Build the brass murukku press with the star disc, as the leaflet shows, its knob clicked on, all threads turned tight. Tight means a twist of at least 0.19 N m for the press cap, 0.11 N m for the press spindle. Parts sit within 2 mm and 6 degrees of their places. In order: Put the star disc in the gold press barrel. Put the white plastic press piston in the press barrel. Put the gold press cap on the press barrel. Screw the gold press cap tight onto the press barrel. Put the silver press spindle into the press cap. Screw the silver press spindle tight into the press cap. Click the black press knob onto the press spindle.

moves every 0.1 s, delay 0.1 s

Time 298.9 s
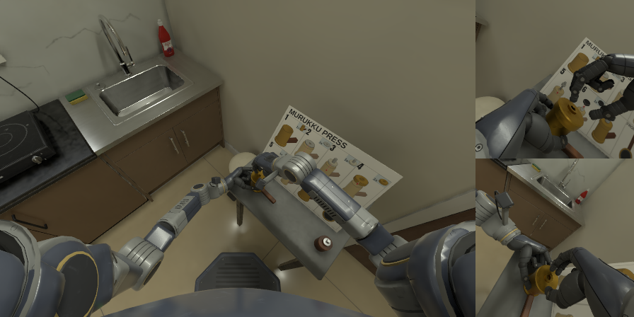C557 R519664334500600500436500577035t515523624i523572626m506572625r490540566l479539560e593619261 L516682337595525483483500401034t515487625i516421625m506455563r490457556l478458551e436634258 E500557

R504499497500464501500
R505499497500464501500
R506498495500464500500
R506498493500463500500
R508499490500463501500
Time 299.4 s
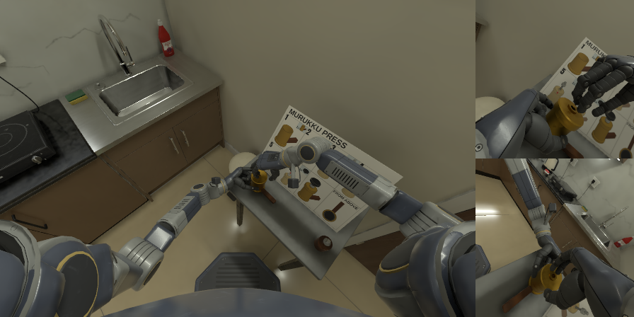C557 R522664331501600500402501520036t515521625i523572626m506573625r490540566l479539560e600606275 L516683336595526484483500401034t516487625i516421625m506455563r490457556l478458551e436634257 E500557

R511499486500463501500
R518499478500467500500
R526500470500471500500e509491497
R532501465500476500500e515491487
R535501462500480500500e517493479
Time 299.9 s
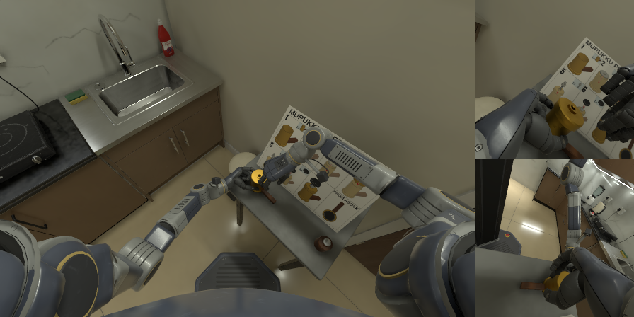C557 R532664320500600500408500460036t515521625i523572626m506573625r490540566l479539560e604601275 L516683336595525484483500401034t516487625i516421625m506455563r490457556l478458551e436634257 E500557

R536501460500481499500e517493475
R536501460500482499500e516491475
R535501460499482499500e516489475
R535501460499482499500e515487475
R535501461500482499500
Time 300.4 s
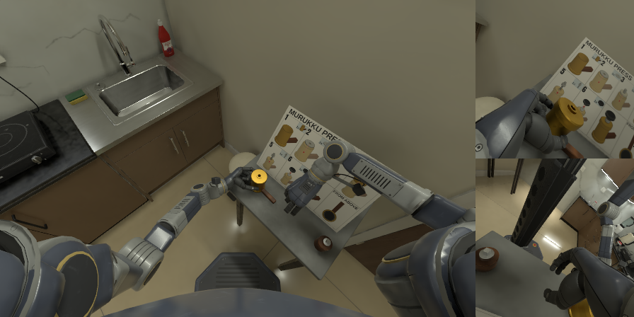C557 R551665299500600500428500431036t515521625i523572626m506573625r490540566l479539560e613596260 L516682336595525484483500401034t516487625i516421625m506455563r490457556l478458551e436634257 E500557

R536501461500482499500
R535501461499482500500
R533502463499483500500
R524507472500488499500
R514510483500493499500
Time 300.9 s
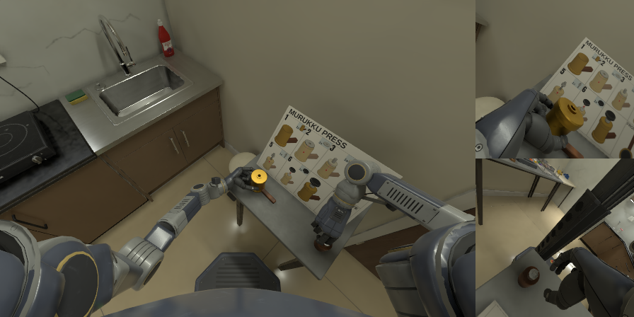C557 R570666280499600500454500411036t515521625i523572626m506573625r490540566l479539560e618589246 L516683337595526484483500401034t516487625i516421625m506455563r490457556l478458551e436634258 E500557

R506507493
hold
R499500499
R499500499500500500500
hold
hold
